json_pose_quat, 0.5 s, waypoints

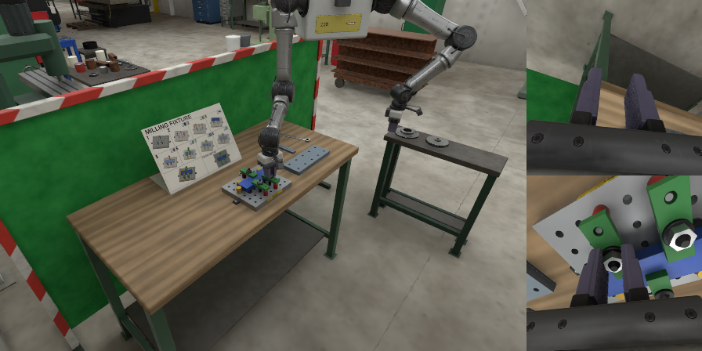R 414 -377 970, 1 0 -100, 36 -93 0, 18. L 250 280 1040, 0 0 -100, 79 -62 0, 28. Base. Camera 1518 -625 1739, -81 16 -57, 20 98 -1
{"right": {"position": [0.414, -0.377, 0.970], "rotation": [0.002, 0.983, 0.183, 0.002], "gripper": 0.018}, "left": {"position": [0.250, 0.280, 1.040], "rotation": [0.002, -0.899, -0.439, 0.001], "gripper": 0.028}, "base": [0.000, 0.000, 0.000]}

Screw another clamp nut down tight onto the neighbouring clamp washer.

{"right": {"position": [0.414, -0.377, 0.969], "rotation": [0.002, 0.985, 0.171, 0.003], "gripper": 0.028}, "left": {"position": [0.249, 0.279, 1.040]}}
